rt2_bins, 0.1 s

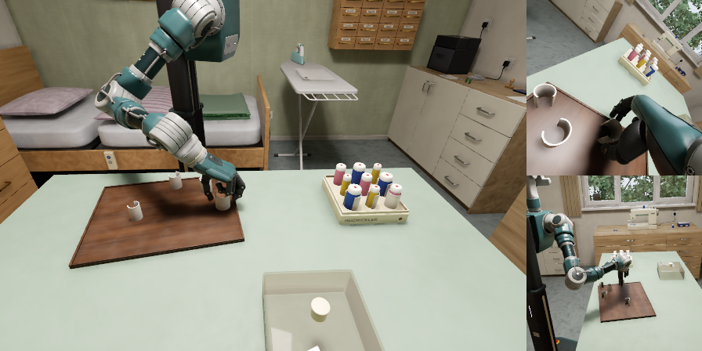R 234 -452 46, 0 0 -100, 92 40 0, 49, tips 15 15 124, 24 79 126, 6 79 125, -10 40 66, -21 39 59. Base. Camera 473 -997 487, -19 82 -54, 97 24 3

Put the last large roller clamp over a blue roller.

0 128 128 128 128 128 128 133 128 130 128 128 126 128 128 126 128 128 128 128 128 128 128 128 128 128
